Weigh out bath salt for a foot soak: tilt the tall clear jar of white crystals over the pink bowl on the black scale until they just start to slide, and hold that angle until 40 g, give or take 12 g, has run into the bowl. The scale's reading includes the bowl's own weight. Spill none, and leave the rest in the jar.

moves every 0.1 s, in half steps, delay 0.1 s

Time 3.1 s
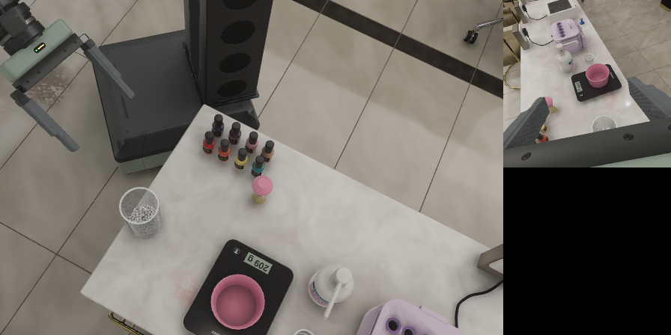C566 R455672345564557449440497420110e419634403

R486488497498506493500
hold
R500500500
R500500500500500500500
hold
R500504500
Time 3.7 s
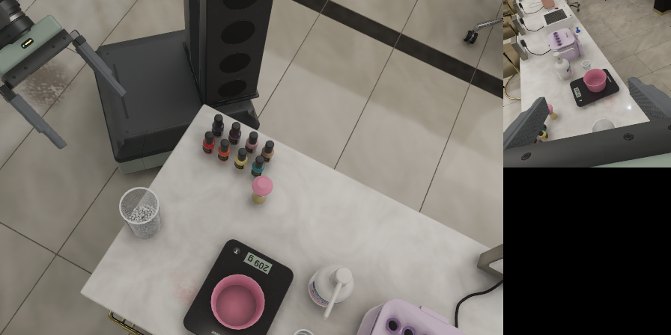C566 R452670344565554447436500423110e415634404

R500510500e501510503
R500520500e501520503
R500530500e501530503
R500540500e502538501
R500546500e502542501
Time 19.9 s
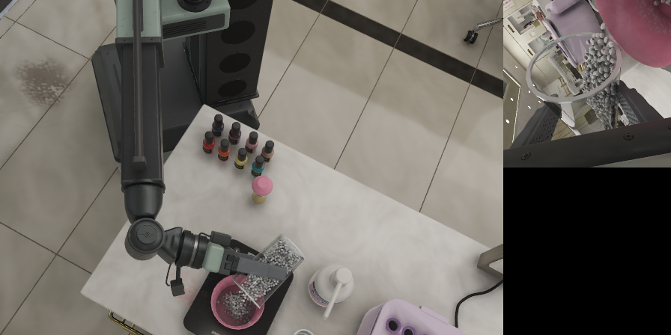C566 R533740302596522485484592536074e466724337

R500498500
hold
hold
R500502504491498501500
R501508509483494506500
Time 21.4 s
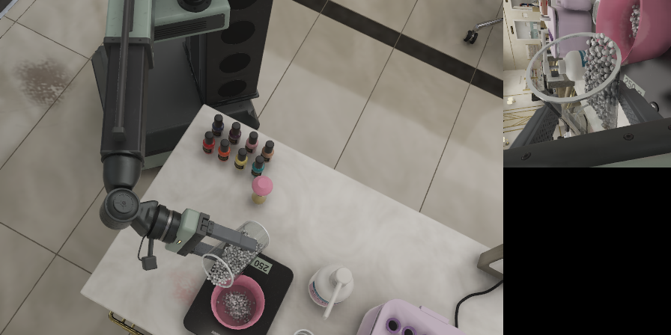C566 R516746312592533477463591482074e453724353

R448506515468500512500
R448506515468500512500
R449504515467500513500
R449502515469500514500
R449500515468500516500
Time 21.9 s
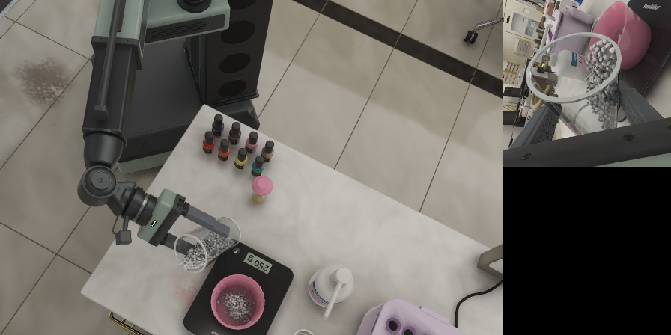C566 R502748316588534466453576455074e443725364

R450502513468500516500
R449504515470500517500
R449504517470500517500
R451504518470500519500
R451506518471500519500
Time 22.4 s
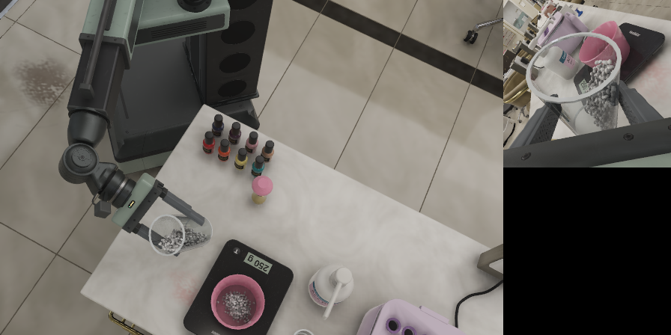C566 R488749321582537456443551436074e435725375

R452508520473500520500
R451510522473498522500
R450512524474498524500
R452516525478498526500
R457520524482496525500
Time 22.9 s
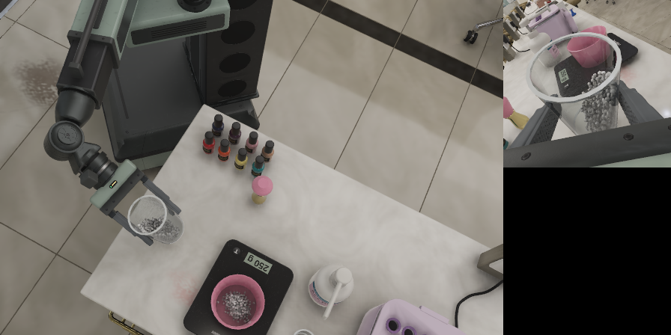C566 R474752326574540447436519426074e428725387

R465522519487496523500
R478526513497498518500
R488528508503500514500
R494524504505500510500
R497518501505500508500
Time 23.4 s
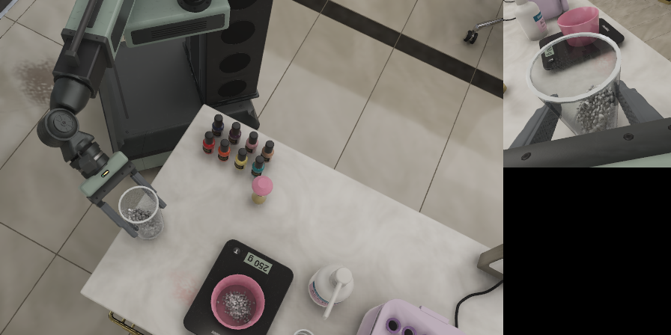C566 R466758331567550445436501423074e426725393

R500512500
R500508500501500503536
hold
hold
hold
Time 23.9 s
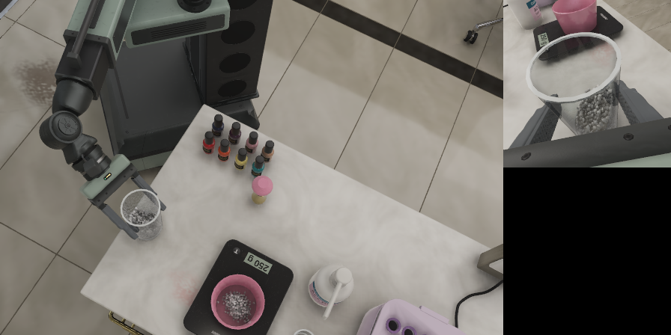C566 R466761331565554446436500423074e427725392

hold
hold
hold
hold
hold
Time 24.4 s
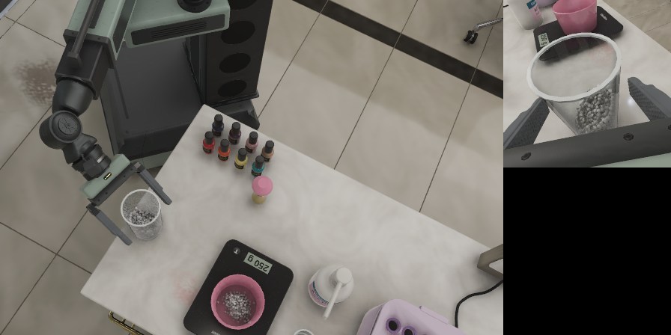C566 R466761331565554446436500423110e427725392

R489500511
R475500521
R460500532
R453500540
R452500542
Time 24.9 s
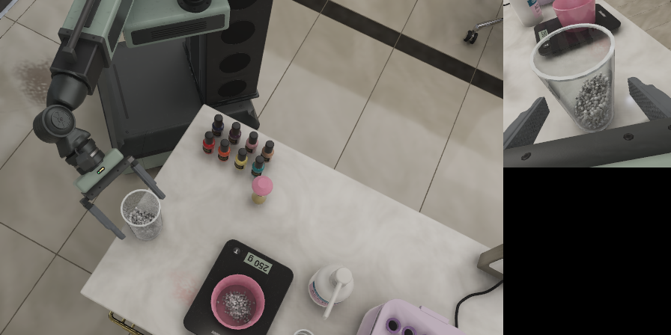C566 R461761335565554446436500423110e423725396

R456500539
R464500529
R473500520502500501500
R486502510
hold
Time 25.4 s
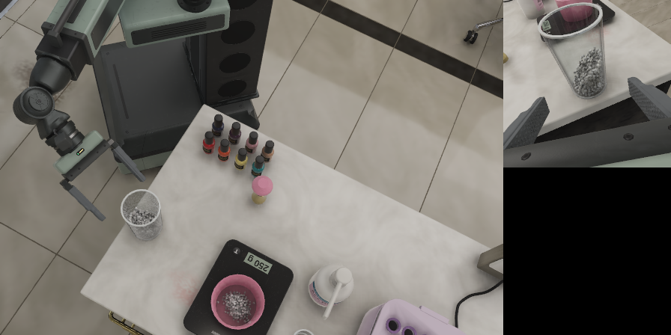C566 R450761344565554446436500423110e414725405

hold
hold
hold
hold
hold
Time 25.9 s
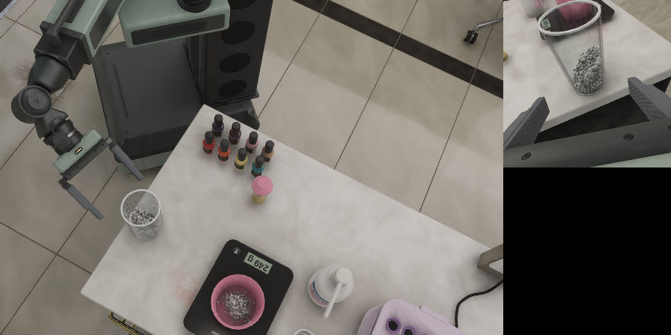C566 R450761344565554446436500423110e414725405

hold
hold
hold
hold
hold
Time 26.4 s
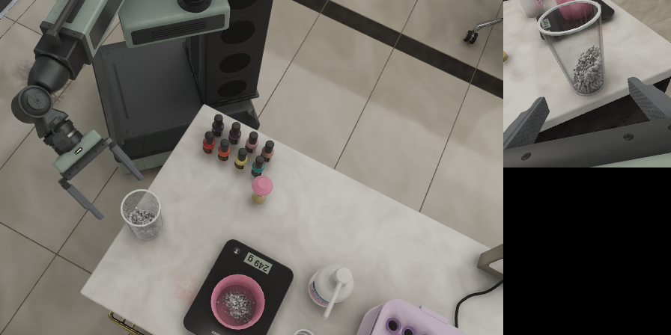C566 R450761344565554446436500423110e414725405

done
